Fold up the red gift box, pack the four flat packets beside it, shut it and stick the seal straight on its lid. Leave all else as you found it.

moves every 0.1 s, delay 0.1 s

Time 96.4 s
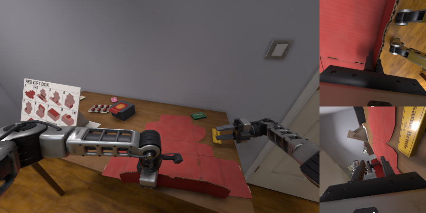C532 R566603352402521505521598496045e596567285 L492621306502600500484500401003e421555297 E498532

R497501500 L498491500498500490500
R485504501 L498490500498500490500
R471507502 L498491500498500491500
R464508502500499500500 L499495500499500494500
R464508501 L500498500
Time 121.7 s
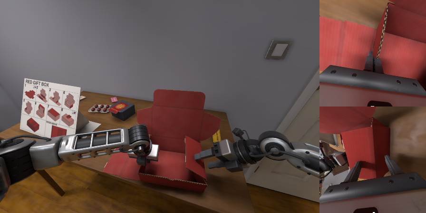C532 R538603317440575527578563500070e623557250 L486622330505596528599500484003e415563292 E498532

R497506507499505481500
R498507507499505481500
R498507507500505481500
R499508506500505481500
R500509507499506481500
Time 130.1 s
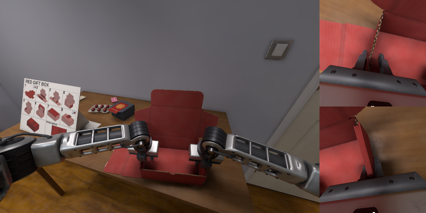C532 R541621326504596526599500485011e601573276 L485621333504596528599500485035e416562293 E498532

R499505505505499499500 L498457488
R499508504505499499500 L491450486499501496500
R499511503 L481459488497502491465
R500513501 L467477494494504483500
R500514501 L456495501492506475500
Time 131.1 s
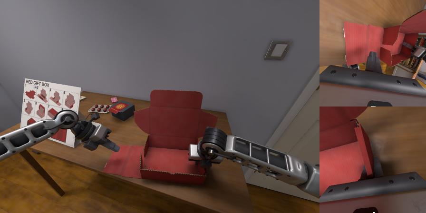C532 R541622328504595530599500487009e602573276 L453606333565576507575438478000e383560267 E498532

L459529507496505480500
L469526505497503486500
L485514503
L497504502
hold
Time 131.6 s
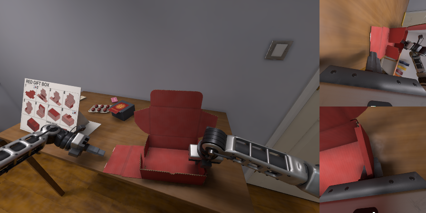C532 R541622328504595530599500487009e602573276 L437617336583556499555419478000e387568267 E498532

hold
hold
hold
L500501502
hold
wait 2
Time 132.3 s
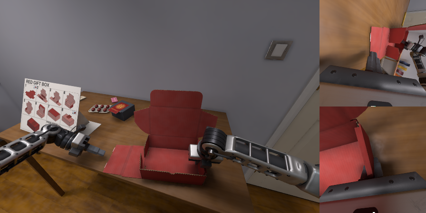C532 R541622328504595530599500487009e602573276 L437617336582557499555420478000e387568267 E498532

R500510501502500505500 L500501499
R501507501503500510500 L500501497499499500500
R501503500503500513500
R501501500503500512500 L503500499500499500500
R501500500502500508500 L518501498
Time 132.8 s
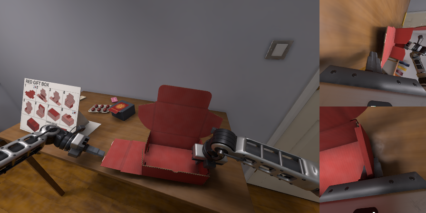C532 R542621327490594532598514487009e606572271 L437617335582557499555419479000e386568265 E498532

L535501496
L544501495
R500500501501500499500 L544499495
R499501500501500496500 L537492496
R499501500500500494500 L528486497
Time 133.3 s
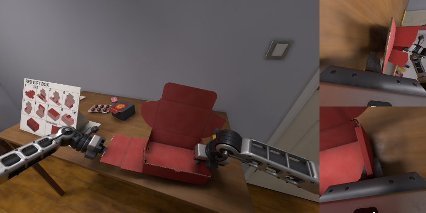C532 R542621327488594532598518487009e608571268 L457617332582557500556419479000e388570266 E498532

R499502500500500492500 L524482498
R498501501500500492500 L525483497
R498502501500500492500 L528484496
R497501501500500493500 L528486497500501499540
L518492498500500499540
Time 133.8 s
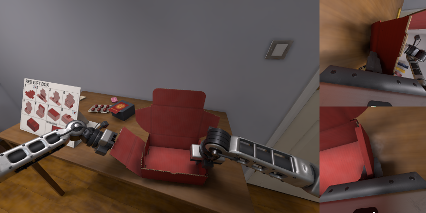C532 R542621327502595530599502487009e603572274 L470607331582557500556420480000e388569268 E498532

L506497499500500500540
L500499500500500500536
hold
hold
L502499499
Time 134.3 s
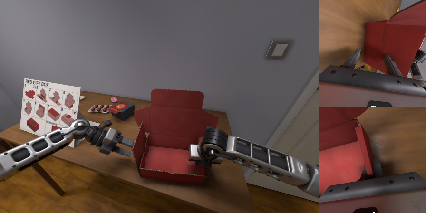C532 R541621327503595531599501487009e602573275 L473606330582557500555419480070e390568269 E498532

L512494496500500501500
L523489493501500503500
L528491495502499507500
R501502500500500499514 L528497498503498512500
R500504500 L523501501504497515500
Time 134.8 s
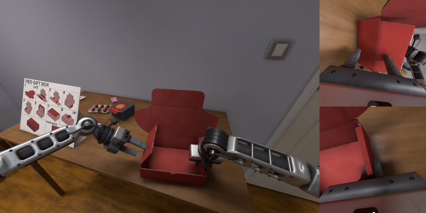C532 R541621327502595531599502487009e602573275 L482603328578563502562424479069e391567272 E498532

R499507500501500498493 L516504503504497517500
L509506505505496518500
L506507505505495518500
R499507500 L504507505505495518500
L503506506505496518500
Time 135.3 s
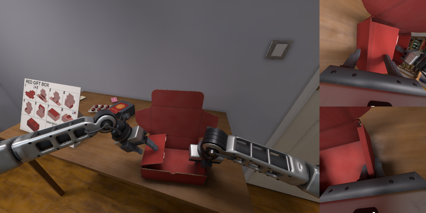C532 R541621327504595530599500487013e602573275 L488605330554583513583449478070e397561283 E498532

R499507500501500500497 L503506507505495518500e520487519
L503506507505495518500
L502507507505495518500
L502508506504495518500
L502508506504494517500
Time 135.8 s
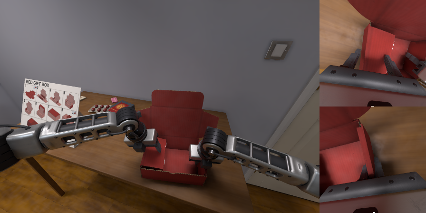C532 R542622328504595530599500487012e602573275 L490608333523594525597481483070e409555292 E498532

L501508506504495516486
L498512504502497511500
L495517503501499504490
L493522501
L493523501500500500488
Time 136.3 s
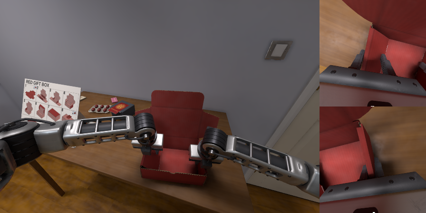C532 R542622327504595530599500486012e602573275 L489614335503595531599500488047e419554297 E498532

L493517501
L495511500499500500485
L494505501
L494504501500500500490
L492504501500500501490
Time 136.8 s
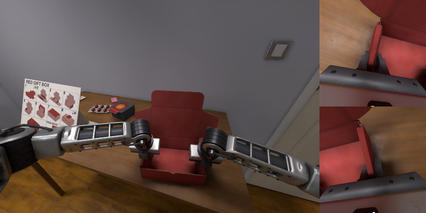C532 R541622328504595530599500486012e602573275 L486619335505595531599499488021e416557295 E498532

L493505501499500502490
L493505501499500503491
L497504501499500501495
L497504501499500501495
L497504501499500500495
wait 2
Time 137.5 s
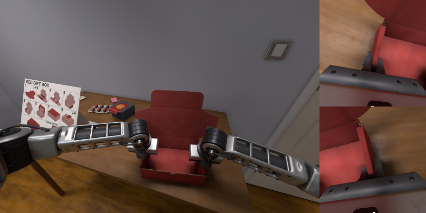C532 R541622328504595530599500486012e602573275 L485619335504595531599500487009e415557295 E498532

R499507500501500500494
R499507500501500500494
L498504500499499500500
hold
R499506501 L499505501499499500515
R501502502502499499514 L499506501499500500500
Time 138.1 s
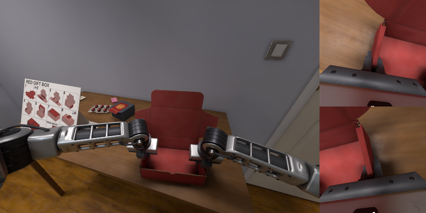C532 R542621327504595530599500486009e602573275 L485619336504595531599500487009e415557295 E498532

R502501503 L501506502500500500489
R502502502502500500487 L501505501500500500500
R502505501 L500507500
R502508501 L499510500
R502510500 L499512500
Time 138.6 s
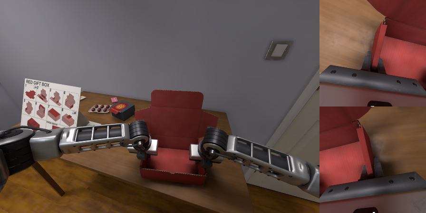C532 R542621328503595531599501487010e602573275 L485621336505595531599499487011e416558295 E498532

R503513500 L499514500
R503516500 L499516500
R503519501 L499518500
R503521501 L499521500
R503523501 L500523500
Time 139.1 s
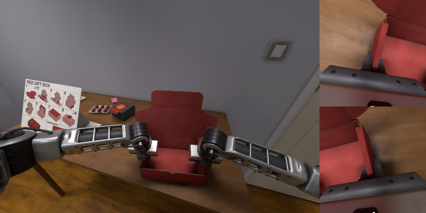C532 R542622329503595530599501487010e602573276 L485622337504595530599499487011e416559295 E498532

R503523501 L500523501
hold
R501503503500500500500 L501503503500500500500
L501502503500500500500
L501502504
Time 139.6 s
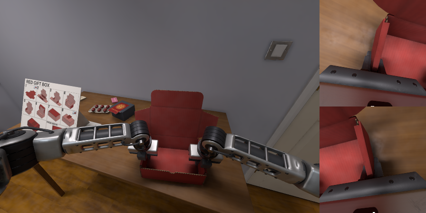C532 R541622327503597525599500487010e601573275 L485622335504596526599499487011e416558294 E498532

hold
hold
R500502501502500500518 L500500502504501500495
R500500501 L500498503506501500495
R500494499 L501498503506501499495
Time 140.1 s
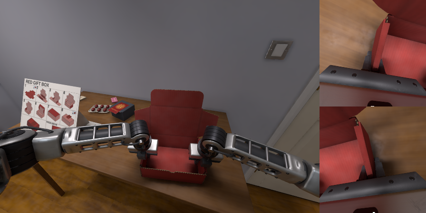C532 R541622328503596527599501487027e601573276 L485622336504596528599500487009e416558295 E498532

R500486497
R499470492
R499457488 L501501502502500500500
R499451488
R502453490 L500501502
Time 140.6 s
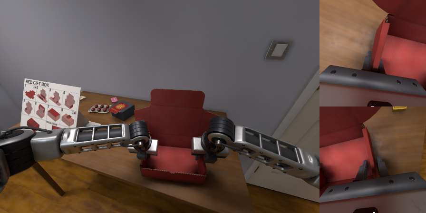C532 R541607324503596529599501487028e603569277 L485621336504595531599500487009e416558294 E498532

R519467492 L496501503
R535482495 L490501506502501500500
R538491503 L483501510501503500500
R532492513500500500539 L475501513501504500500
R526487527499502500500 L468501517502505500500
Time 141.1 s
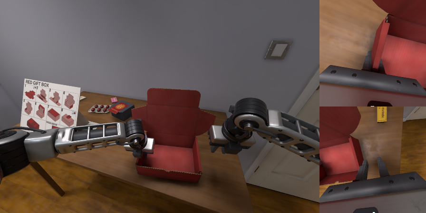C532 R554594322503596529599501487030e611561272 L480621339505595531599500484009e413558293 E498532

R523482538499505500500 L464501518502506500500
R522485544499505500500 L462501519501506500500
R523492546500505500500 L463501519501506500500
R524501547500505500500 L467501517502506500500
R523510546500506499500 L471501514502505500500
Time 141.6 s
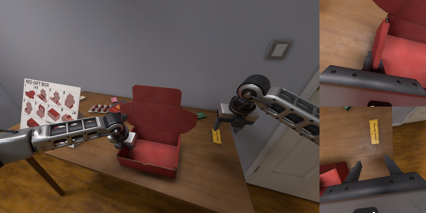C532 R567587343504596527598501479067e610557276 L461621348508595530597500474009e402555288 E498532

R521521543500505499500 L479501511501503500500
R519531538500505500500 L486501508501502500519
R516540531500505500500 L494499504
R512543523500504499500 L498497501
R506529513 L499492498
